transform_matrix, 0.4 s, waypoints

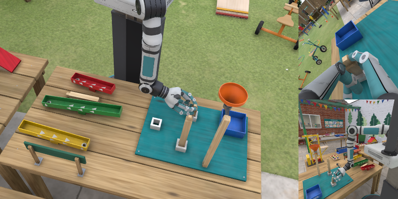R 268 509 101, -23 91 -35, 8 -34 -94, 43, tips 0 28 100, 13 -4 147, 20 22 151, -20 23 151, -13 -4 147. Base. Camera 1148 638 1193, -58 -24 -78, -45 89 6
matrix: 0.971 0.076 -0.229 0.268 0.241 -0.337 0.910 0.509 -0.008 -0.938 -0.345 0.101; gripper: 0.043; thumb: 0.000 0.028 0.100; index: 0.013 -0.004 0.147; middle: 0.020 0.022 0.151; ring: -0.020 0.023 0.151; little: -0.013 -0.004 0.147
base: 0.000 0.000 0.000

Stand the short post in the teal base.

matrix: 0.971 0.076 -0.228 0.268 0.240 -0.338 0.910 0.509 -0.008 -0.938 -0.347 0.099; gripper: 0.061; index: 0.021 -0.007 0.147; middle: 0.030 0.036 0.154; ring: -0.030 0.037 0.154; little: -0.021 -0.007 0.147
